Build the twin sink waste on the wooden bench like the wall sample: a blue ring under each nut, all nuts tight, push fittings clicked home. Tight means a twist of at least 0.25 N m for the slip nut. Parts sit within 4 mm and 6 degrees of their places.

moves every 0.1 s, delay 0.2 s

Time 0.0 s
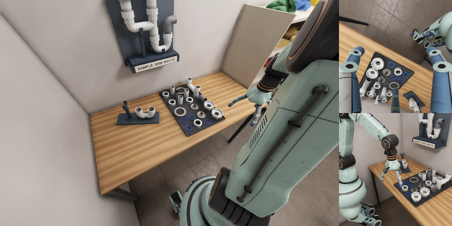C551 R600620348500600501411501454142t500418647i571541647m429541647e554515288

hold
R500504499
R501511499e499511500
R501518499e498521499
R500521498e497526499
R500515500e497522498
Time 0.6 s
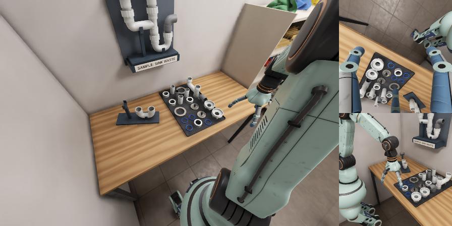C551 R601621347501600500411501454142t500418647i571541647m429541647e554515288

R499509503e498514499
hold
hold
hold
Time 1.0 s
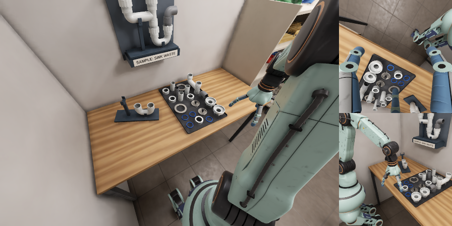C551 R600619348500600501411501454142t500418647i571541647m429541647e553515288

hold
hold
B503499500
B513497501
B528495501
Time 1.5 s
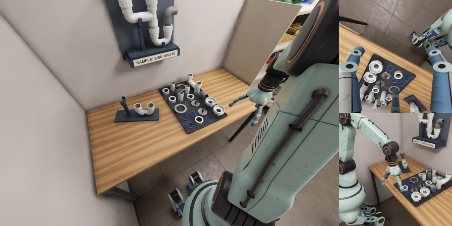C551 R600619348500600501411501454142t500418647i571541647m429541647e553515288

B542492502
B552490503
B555490503
B552491502
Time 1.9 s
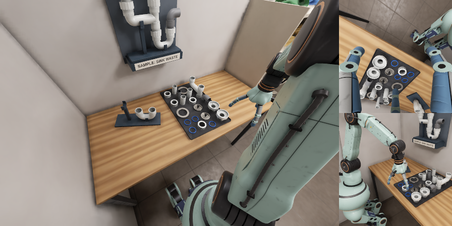C551 R600619348500600501411501454142t500418647i571541647m429541647e554515288

B544492502
B531494502
B516496501
hold
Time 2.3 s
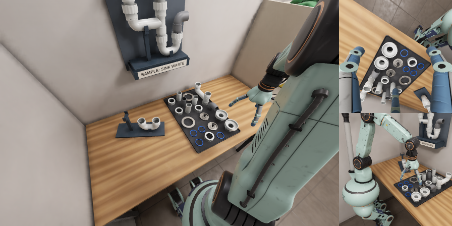C551 R600620347501600500411501454142t500418647i571541647m429541647e554515287

hold
hold
hold
hold
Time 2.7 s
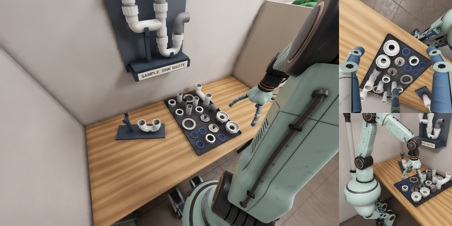C551 R600619348500600501411501454142t500418647i571541647m429541647e553515288

hold
hold
R499493501t500507500i494497500m506497500
R496486503500501500500t500512500i490494500m510494500
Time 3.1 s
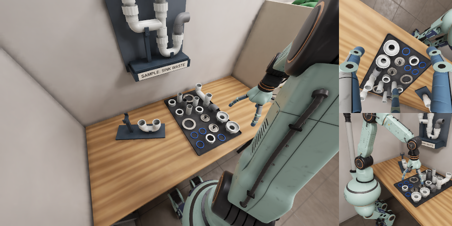C551 R600620348500600501411501454142t500418647i571541647m429541647e554515288

R487484509500505500500t500511500i490494500m510494500
R477486515500509500500t500509499i491495499m509495499
R470496521500513500500t500506500i491495500m509495500
R466508524500517500500t500505500i490495500m510495500
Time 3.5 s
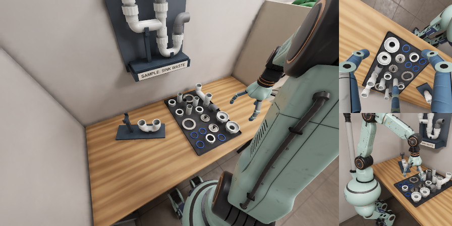C551 R595613351501600501408501460121t500431647i559534647m441534647e551514286

R466516524500518501500t500505500i490494500m510494500
R468519522500519501500t500507500i490494500m510494500
R469520521500519500500t500508500i490494500m510494500
R468522521500519500500t500508500i490494500m510494500
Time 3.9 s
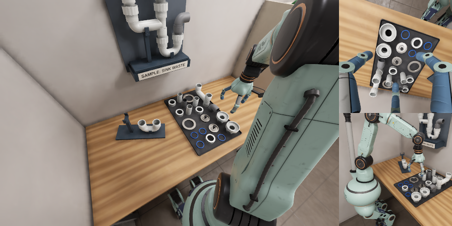C551 R581619361500600500401501486098t500438647i547527647m453527647e549517292

R469523521501518501500t500508500i490494500m510494500
R470524521501519501500t500508500i490494500m510494500
R470523520500519500500t500509500i496497500m504497500
R470523521500518500500t500511500i495497500m505497500
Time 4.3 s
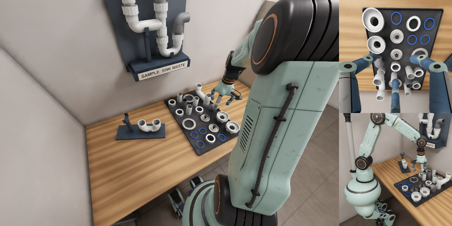C551 R567629371500600500401500514074t500449647i536521647m464521647e547521300

R470523521501518500500t500512500i496498500m504498500
R470524521501519500500t500503500i495497499m505497499
R469523520500519501500t500514497i480488493m520489493
R469522521500518501500t500505499i495497499m505497499
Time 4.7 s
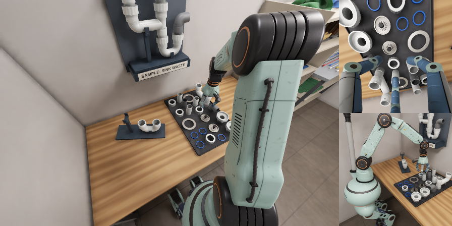C551 R554639380501600500409501541058t500461647i531518647m469518647e543528310

R468521522501516500500t500517496i484491494m516491494
R468520522501513500500t500498501i510506503m490506503
R474514518501508500500
R483508512
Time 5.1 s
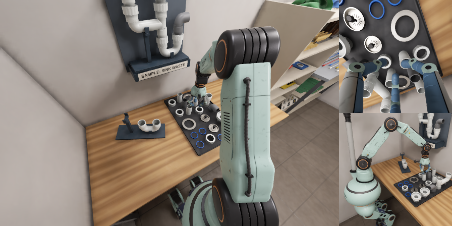C551 R540648390501600500421501562030t500473644i518510643m482510643e538536319

R492503505500501501500
hold
hold
hold
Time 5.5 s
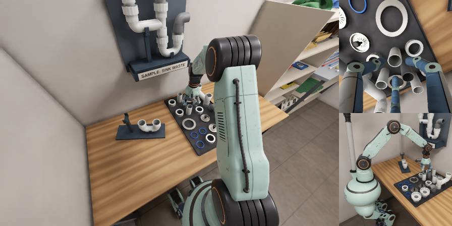C551 R536650393500600500423500564053t500466646i530517646m470517646e536539322

hold
R501505498
R502511497
R502517498
R501521499
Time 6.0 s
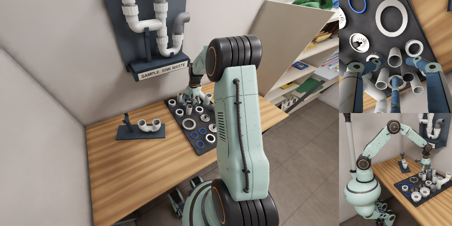C551 R536652393500600500423500564053t500466646i530517646m470517646e537540322

R500519500
R500514499
hold
R500502500
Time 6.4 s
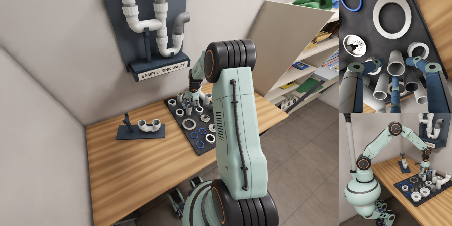C551 R536660392500600500423500564053t500466646i530517646m470517646e537543325

hold
hold
Rt500504500i496498500m504498500
hold
Rt500504500i496498500m504498500
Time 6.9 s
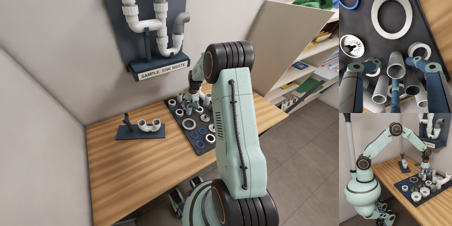C551 R537661392500600500423500564052t500466646i530517646m470517646e537543326

Rt500504500i496498500m504498500
Rt500504500i496498500m504498500
Rt500504500i496498500m504498500
Rt500504500i496498500m504497500
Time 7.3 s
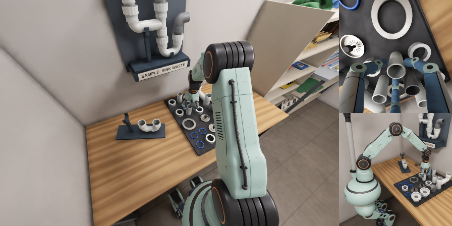C551 R537661392500600500423500564041t500472646i525514646m475515646e537543326

Rt500504500i499499500m501499500
Rt500506498i492495497m508495497
Rt500519491i475486486m525486486
Rt500530483i462478472m537478472
Rt500532480i460477467m539477468
R500499500i461477468m539478469
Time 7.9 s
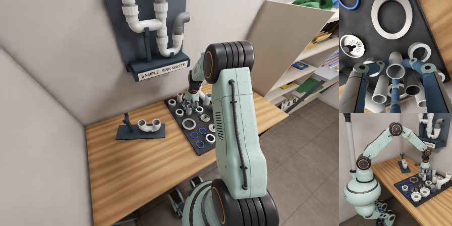C551 R537661392500600500423500564034t500476646i522513646m479513646e537543326

R500493500t500531481
R498484499
R491473496t500530482
R481465492501499500500
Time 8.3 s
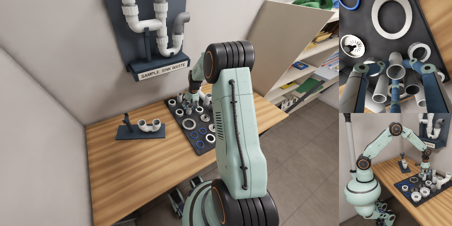C551 R536659392500600500423500564032t500477645i521513646m479513645e536542324

R470466487500498500500
R462471483500497500500
R457477482500497500500
R455480481499497500500
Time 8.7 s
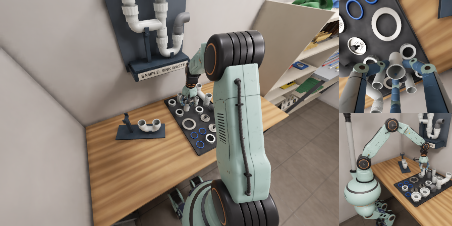C551 R526645388500600501422500562032t500477645i521513646m479513645e532533315

R454483480499497500500
R453486480500497500500
R453488480500497500500
R452489480
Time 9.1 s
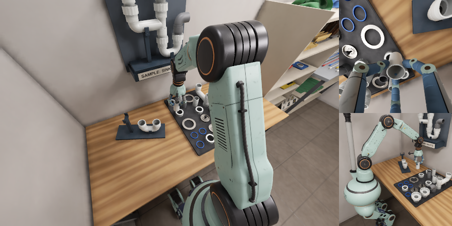C551 R507637380500600501419500559032t500477645i521513646m479513645e525529308

R452490480500497501500i462475468m539479470
R452492480499497501500
R452493480499497500500
R453495480500497500500
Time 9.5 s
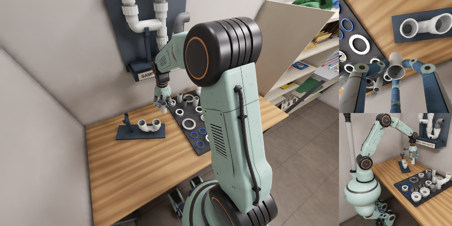C551 R486632371500600501417500555032t500477645i521513646m479513645e518527303

R454496480
R458497481500498501500
R468498486
R480500492
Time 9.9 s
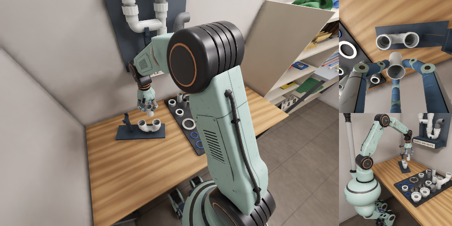C551 R465630362501600501415500552032t500477645i522513646m480513645e511529300

R491500497
hold
hold
hold
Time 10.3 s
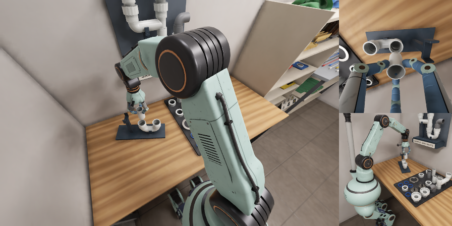C551 R457630359500600500414500551032t500477645i522513646m480513645e508530300

hold
R500500494
R500501489
R500502485
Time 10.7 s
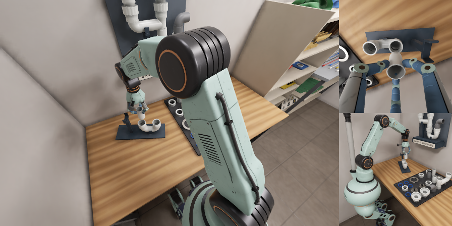C551 R458630359500600500414500552032t500477645i522513646m480513645e508529299

R499504484
R499506489
R500508494
R500509498499500500500
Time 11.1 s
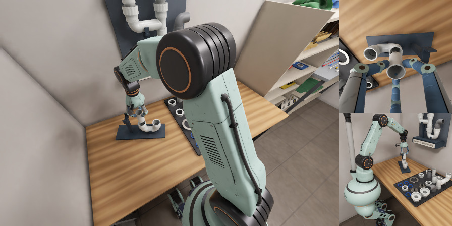C551 R457631353500600501414500551032t500477645i522513646m480513645e509528297

R500509500
R500509500
R501511500
R500515500
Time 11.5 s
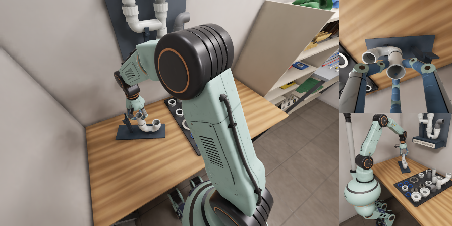C551 R457635352500600500414500551032t500477645i522513646m480513645e508529298

R500517500
R500514500
R500510499
R500505499
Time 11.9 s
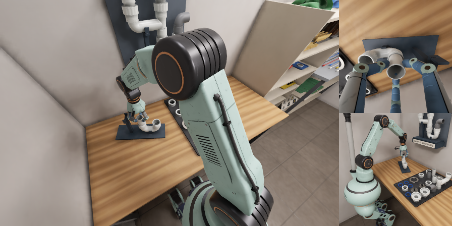C551 R457641352500600500414500551032t500477645i522513646m480513645e506531300

hold
hold
Rt500516493i477486488m522487489
Rt500501500i499500500m501500500
Rt500498500i502501500m499501500
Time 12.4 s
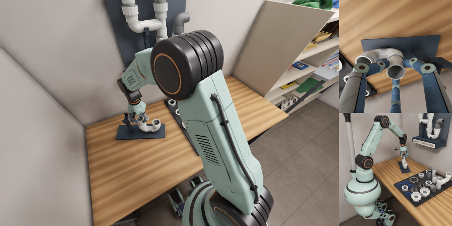C551 R457642352500600500414500551032t500477645i522513646m480513645e506531300

Rt500496500i503502500m497502500
Rt500492500i507503500m494504500
Rt500490500i508504500m493504500
Rt500494501i505502501m493503501
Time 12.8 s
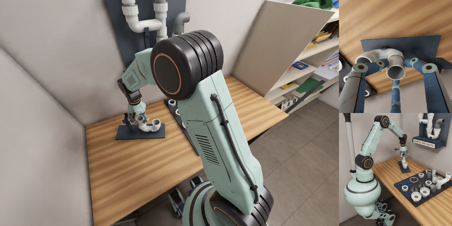C551 R457643352500600500414500551040t500473645i524515646m476515646e506531300

Rm497501501
R500496500
R500489500
R501482501
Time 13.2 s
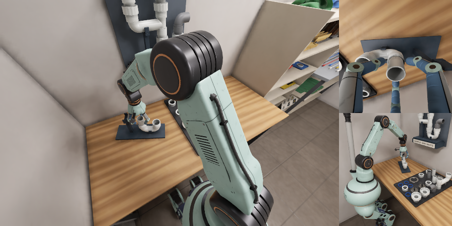C551 R457643352500600500414500551054t500466646i530517647m469518647e506531300

R502476502
R510476508500501500500
R522483518500502500500
R532491526500503500500
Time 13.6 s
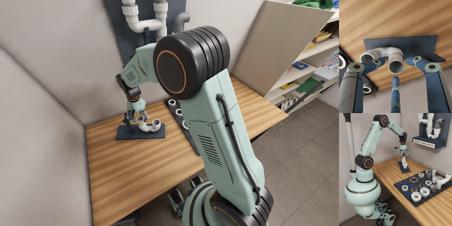C551 R458634353500600500414500552054t500466646i530517647m470518647e509528298

R537500531500505500500
R540506533500507499500
R541509533500507499500
R541510533500507500500
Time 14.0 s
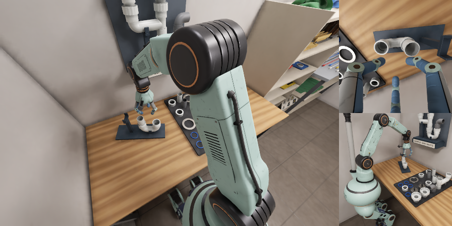C551 R472632364499600500418500557054t500466646i530517647m470518647e515528302

R540511532501507500500
R539513532501507500500
R539514532501507499500
R539514532501507500500
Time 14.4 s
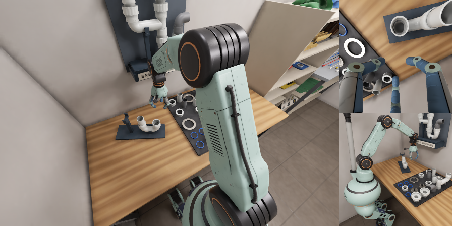C551 R490636378500600500424500565054t500466646i530517647m470518647e520532310

R539514532502507501500
R540514532503507501500
R540514531504507502500
R539514530505506502500
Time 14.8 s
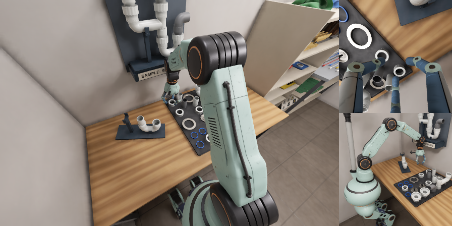C551 R508642392499600501432498573054t500466646i530517647m470518647e526538319

R537514529504505502500
R530511525503503502500
R521507518503501501500
R512503509502501500500
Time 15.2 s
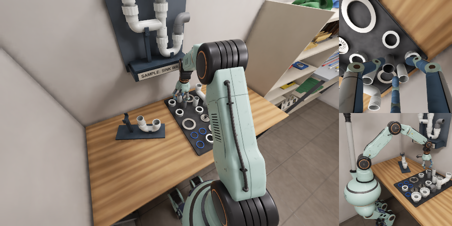C551 R524648405496600507438492578054t500466646i530517647m470518647e533545326

R504501503
hold
hold
hold
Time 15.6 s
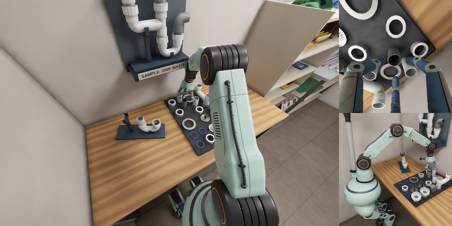C551 R529649409495600509439490579054t500466646i530517647m470518647e535546327

hold
R500506499
R500513499499500499500
R500520499
R500523499
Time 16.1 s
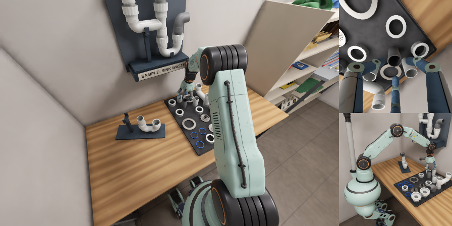C551 R529652409496600508439491579054t500466646i530517647m470518647e535547328

R500520499
R500513500
R500507500
hold
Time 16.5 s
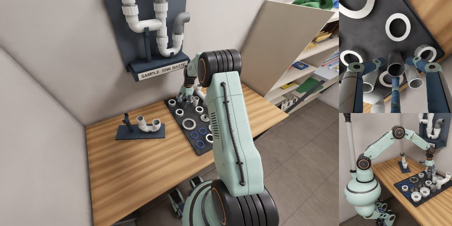C551 R529660408496600508439491579054t500466646i530517647m470518647e534551331

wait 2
Rt500504501i495497500m505497500
hold
Rt500505500i495497500m505497500
Rt500506500i495497500m505497500
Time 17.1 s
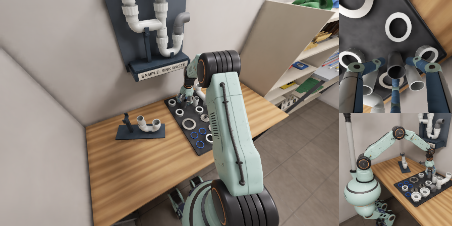C551 R529661408496600508439491579049t500468647i528516647m472517647e534551331

Rt500506500i495497500m505497500
Rt500506500i495497500m505497500
Rt500506499i499500499m501499499
Rt500514494i483490491m517490491
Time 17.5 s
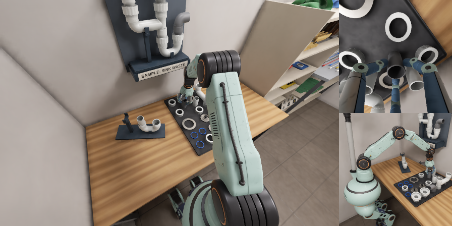C551 R529661408496600508439491579037t500474647i523513647m477514647e534551331

Rt500526486i467481478m532481478
Rt500534478i458476465m542475466
R499496500t500533479i459477466m541476467
R499488500t500532480i459477467
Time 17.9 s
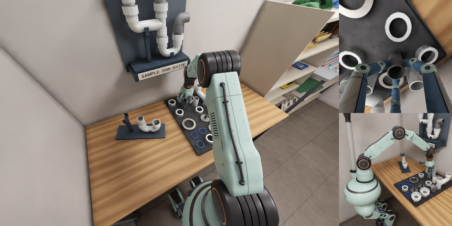C551 R529661408496600508439491579033t500477646i522512646m478513646e534551331

R495479495499499500500
R486473485498499499500
R476469476497498498500
R470471469496497498500
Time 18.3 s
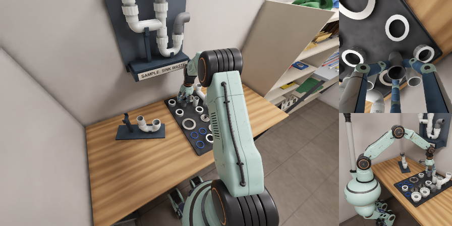C551 R527654407496600507438492578032t500478646i522513646m478513646e533546327

R467474465496497499500
R466476464499497500500
R465478463501497501500
R464479462501497501500
